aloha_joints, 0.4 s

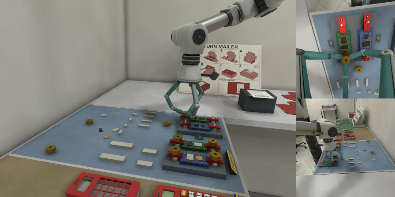R joints 16 79 -45 115 -113 70 162, 317 -362 10, 0 0 -100, 60 80 0, 20, tips 0 -16 167, 14 9 168, -14 8 166. Torso joints 492. Base. Camera 308 315 298, 21 -93 -30, -97 -22 2
[0.287, 1.386, -0.787, 2.014, -1.967, 1.219, 2.822, 0.11, 0.000, -0.016, 0.167, 0.014, 0.009, 0.168, -0.014, 0.008, 0.166, 0.492, 0.000, 0.000, 0.000]

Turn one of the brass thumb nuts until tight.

[0.297, 1.387, -0.798, 2.011, -1.964, 1.216, 2.570, 0.12, 0.000, -0.017, 0.167, 0.015, 0.009, 0.168, -0.015, 0.009, 0.166, 0.492, 0.000, 0.000, 0.000]
